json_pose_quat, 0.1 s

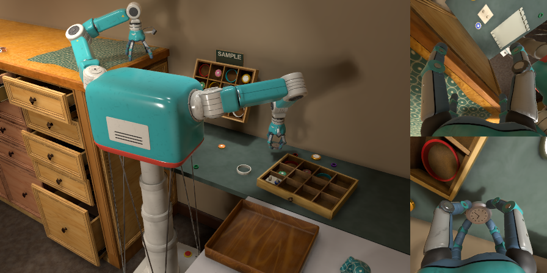R 444 -424 78, -1 0 -100, 43 90 0, 40, tips 0 -26 123, 27 0 123, 0 28 123, -27 0 123. L 386 289 461, 0 0 -100, 0 -100 0, 126, tips 0 73 123, 73 0 123, 0 -73 123, -73 0 123. Base. Camera -1083 -797 1021, 78 38 -50, 43 -90 -2
{"right": {"position": [0.444, -0.424, 0.078], "rotation": [0.003, -0.220, -0.976, 0.000], "gripper": 0.040, "thumb": [0.000, -0.026, 0.123], "index": [0.027, 0.000, 0.123], "middle": [0.000, 0.028, 0.123], "ring": [-0.027, 0.000, 0.123]}, "left": {"position": [0.386, 0.289, 0.461], "rotation": [0.000, 1.000, 0.000, -0.001], "gripper": 0.126, "thumb": [0.000, 0.073, 0.123], "index": [0.073, 0.000, 0.123], "middle": [0.000, -0.073, 0.123], "ring": [-0.073, 0.000, 0.123]}, "base": [0.000, 0.000, 0.000]}

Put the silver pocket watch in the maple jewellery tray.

{"right": {"position": [0.406, -0.445, 0.079], "rotation": [0.004, -0.143, -0.990, 0.000], "gripper": 0.026, "thumb": [0.000, -0.015, 0.119], "index": [0.014, 0.000, 0.119], "middle": [0.000, 0.014, 0.118], "ring": [-0.014, 0.000, 0.118]}, "left": {"rotation": [0.000, 1.000, 0.000, 0.000]}}
